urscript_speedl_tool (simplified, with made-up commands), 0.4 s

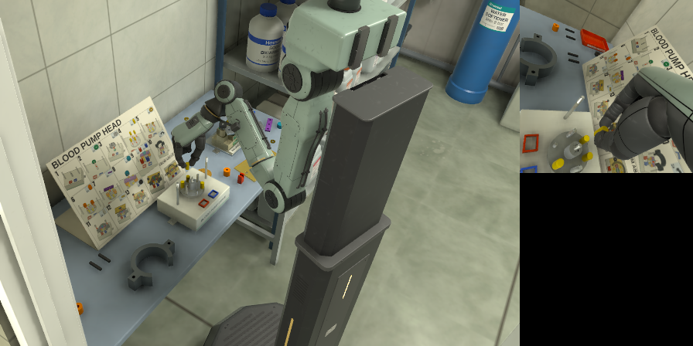R -120 1075 1187, -3 100 -3, -91 -4 -41, 0, tips 19 45 148, 21 71 150, 8 54 76, -14 52 68. Base. Camera 1257, 7 68 73, 100 -10 0

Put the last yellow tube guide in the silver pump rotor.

speedl(in_tool([0.000, 0.000, 0.000, 0.00, 0.00, 0.00]), a=5)
rq_move(255)
set_thumb([0.000, 0.000, 0.000])
set_index([0.000, 0.000, 0.000])
set_middle([0.000, 0.000, 0.000])
set_ring([0.000, 0.000, 0.000])
set_base([-0.095, 0.000, 0.003])
